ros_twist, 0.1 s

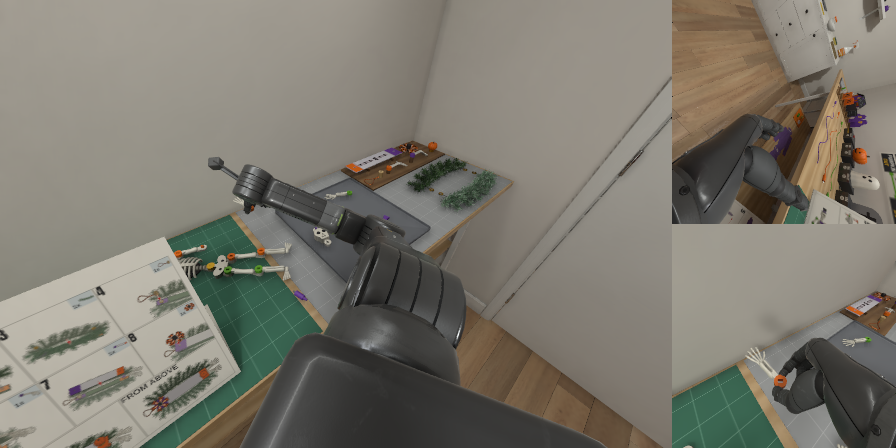R 469 -541 93, 48 3 -88, 7 -100 0, 7, tips 15 32 124, 15 62 125, 6 45 63, -10 43 56, -22 41 51. L 403 608 103, 100 0 -6, 3 -82 57, 96, tips 15 12 123, 21 -106 124, 4 -106 125, -13 -107 122, -28 -104 102. Base. Head -69 41. Camera 31 -79 554, 25 -70 -66, -93 -36 2

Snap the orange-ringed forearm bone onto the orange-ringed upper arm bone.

right_twist: {linear: {x: 0.133, y: 0.181, z: -0.025}, angular: {x: -0.02, y: 0.01, z: 0.05}}
right_gripper: {position: 0.000}
right_thumb: {thumb_x: 0.000, thumb_y: 0.000, thumb_z: 0.000}
right_index: {index_x: 0.000, index_y: 0.000, index_z: 0.000}
right_middle: {middle_x: 0.000, middle_y: 0.000, middle_z: 0.000}
right_ring: {ring_x: 0.000, ring_y: 0.000, ring_z: 0.000}
right_little: {little_x: 0.000, little_y: 0.000, little_z: 0.000}
left_twist: {linear: {x: 0.001, y: 0.003, z: -0.003}, angular: {x: 0.00, y: 0.00, z: 0.00}}
left_gripper: {position: 0.096}
left_thumb: {thumb_x: 0.000, thumb_y: 0.000, thumb_z: 0.000}
left_index: {index_x: 0.000, index_y: 0.000, index_z: 0.000}
left_middle: {middle_x: 0.000, middle_y: 0.000, middle_z: 0.000}
left_ring: {ring_x: 0.000, ring_y: 0.000, ring_z: 0.000}
left_little: {little_x: 0.000, little_y: 0.000, little_z: 0.000}
cmd_vel: {linear: {x: 0.000, y: 0.000}, angular: {z: 0.00}}
head: {pan: 0.00, tilt: 0.00}
